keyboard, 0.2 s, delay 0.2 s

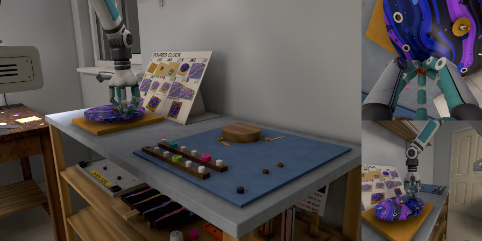R -211 226 1105, 1 100 -1, 93 0 37, 18, tips 0 -16 146, 15 -5 146, 10 14 146, -11 15 146, -17 -5 146. Base. Camera 295, -1 24 97, 100 4 0

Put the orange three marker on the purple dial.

> r6 x15
